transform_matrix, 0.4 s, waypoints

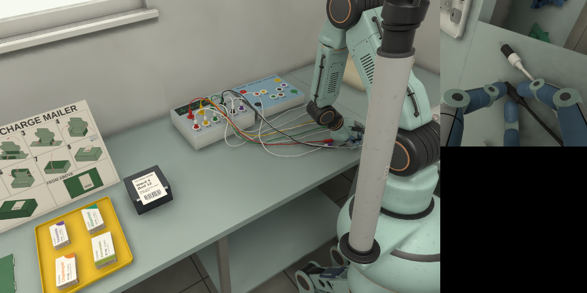R 240 -191 15, -15 -70 -70, 14 69 -71, 16, tips 0 -18 147, 15 4 145, -14 4 145. Base. Camera -297 667 785, 67 -35 -65, -51 -86 -6
matrix: -0.978 0.145 -0.149 0.240 0.208 0.688 -0.695 -0.191 0.002 -0.711 -0.703 0.015; gripper: 0.016; thumb: 0.000 -0.018 0.147; index: 0.015 0.004 0.145; middle: -0.014 0.004 0.145
base: 0.000 0.000 0.000

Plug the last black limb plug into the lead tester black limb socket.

matrix: -0.978 0.143 -0.149 0.239 0.207 0.688 -0.696 -0.192 0.003 -0.712 -0.703 0.011; gripper: 0.000; thumb: 0.000 -0.017 0.146; index: -0.002 0.000 0.138; middle: 0.003 0.000 0.137
